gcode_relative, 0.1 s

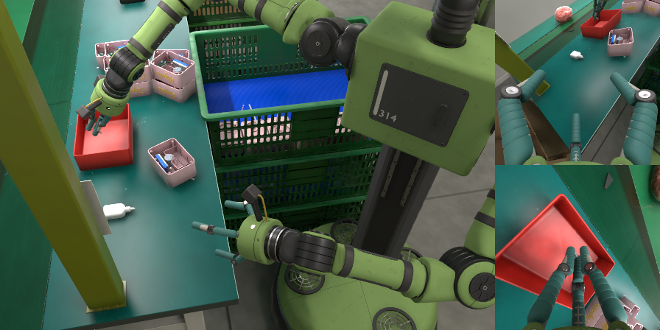R 342 -714 76, 33 -43 -84, 52 -66 54, 10. L 444 -242 131, 6 -94 -34, -98 -13 17, 102. Camera 829 108 867, -56 -39 -73, -56 83 0

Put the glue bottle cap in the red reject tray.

T1 G91 G1 X0.7 Y-0.8 Z-11.6 A0.0 B0.0 C0.0 S8.6
